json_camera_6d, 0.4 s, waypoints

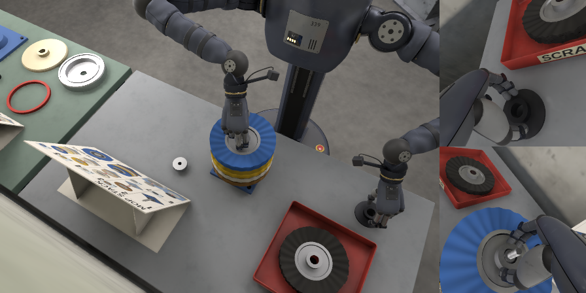R 69 -28 952, 10 52 85, -6 86 -51, 37, tips 15 20 125, 23 72 125, 6 72 125, -10 43 56, -22 42 51. L 473 202 989, 3 51 86, 5 -86 51, 50, tips 15 -15 124, 23 -79 125, 6 -79 125, -10 -40 66, -22 -39 60. Base. Camera 994, -3 -51 -86
{"right": {"position": [0.069, -0.028, 0.952], "rotation": [0.993, -0.004, -0.118, -0.058, 0.857, -0.512], "gripper": 0.037, "thumb": [0.015, 0.020, 0.125], "index": [0.023, 0.072, 0.125], "middle": [0.006, 0.072, 0.125], "ring": [-0.010, 0.043, 0.056], "little": [-0.022, 0.042, 0.051]}, "left": {"position": [0.473, 0.202, 0.989], "rotation": [-0.998, -0.026, 0.051, 0.048, -0.862, 0.505], "gripper": 0.050, "thumb": [0.015, -0.015, 0.124], "index": [0.023, -0.079, 0.125], "middle": [0.006, -0.079, 0.125], "ring": [-0.010, -0.040, 0.066], "little": [-0.022, -0.039, 0.060]}, "base": [0.000, 0.000, 0.000]}

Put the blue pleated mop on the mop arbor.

{"right": {"position": [0.069, -0.020, 0.968], "rotation": [0.993, -0.004, -0.119, -0.058, 0.857, -0.512], "gripper": 0.042, "thumb": [0.015, 0.017, 0.125], "index": [0.023, 0.075, 0.125], "middle": [0.006, 0.075, 0.125], "ring": [-0.010, 0.043, 0.056], "little": [-0.021, 0.041, 0.052]}, "left": {"position": [0.473, 0.206, 0.995], "rotation": [-0.998, -0.026, 0.051, 0.048, -0.861, 0.507], "gripper": 0.034, "thumb": [0.015, -0.022, 0.124], "index": [0.023, -0.070, 0.125], "middle": [0.006, -0.070, 0.125], "ring": [-0.010, -0.040, 0.066], "little": [-0.021, -0.039, 0.060]}, "base": [0.000, 0.000, 0.000]}
